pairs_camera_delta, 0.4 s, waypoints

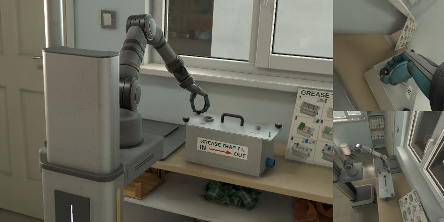R 133 -5 1900, -3 96 28, 99 6 -8, 21, tips 12 22 105, 18 56 105, 3 55 104. Base. Camera 692, 3 -96 -28

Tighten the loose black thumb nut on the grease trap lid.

position x=+1 y=+0 z=+0 rotation rx=+0.9 ry=-28.0 rz=-8.2 grip=+7 thumb thumb_x=+0 thumb_y=-3 thumb_z=+0 index index_x=+0 index_y=+4 index_z=+0 middle middle_x=+0 middle_y=+3 middle_z=+1 | base forward=+0 left=+0 turn_left=+0.0
